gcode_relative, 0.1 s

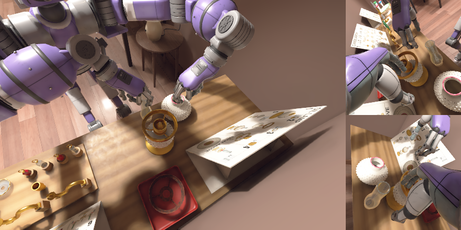R 455 65 205, 0 -1 -100, 78 63 -1, 69, tips 15 5 124, 24 89 126, 6 89 125, -10 40 66. L 574 202 250, 5 6 -100, 18 98 7, 58, tips 15 -10 125, 24 -83 126, 7 -83 125, -10 -40 66. Camera 778 -81 672, -36 38 -85, 65 76 7

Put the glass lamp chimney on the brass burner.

T1 G91 G1 X-2.6 Y9.4 Z-1.6 A0.0 B0.0 C1.3 S68.6
T2 G91 G1 X1.4 Y21.5 Z8.9 A-0.9 B0.4 C8.9 S58.0
